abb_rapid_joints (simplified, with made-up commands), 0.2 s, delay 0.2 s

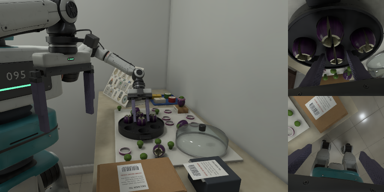R joints 109 5 -75 102 -68 102 -78, 302 41 257, 0 0 -100, 0 -100 0, 128. L joints 65 126 -96 104 144 -58 -99, 234 511 64, 40 -47 -78, 77 64 1, 56. Torso joints 376. Base. Camera 707 -259 455, -49 82 -28, 85 52 2
T_ROB_R: MoveAbsJ [108.7,4.9,-74.5,101.6,-67.8,102.1,-78.4], v10, fine, tool0;
T_ROB_R: g_MoveTo 128.0;
T_ROB_L: MoveAbsJ [64.6,125.9,-95.9,104.2,143.7,-58.2,-98.6], v10, fine, tool0;
T_ROB_L: g_MoveTo 55.8;
Set_torso [376.5];
Set_base [0.0,0.0,0.0];

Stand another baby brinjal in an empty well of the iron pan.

T_ROB_R: MoveAbsJ [108.7,4.9,-74.6,101.5,-67.8,102.1,-78.5], v10, fine, tool0;
T_ROB_L: MoveAbsJ [56.9,123.9,-82.9,101.7,142.8,-62.9,-81.0], v300, fine, tool0;
T_ROB_L: g_MoveTo 59.8;
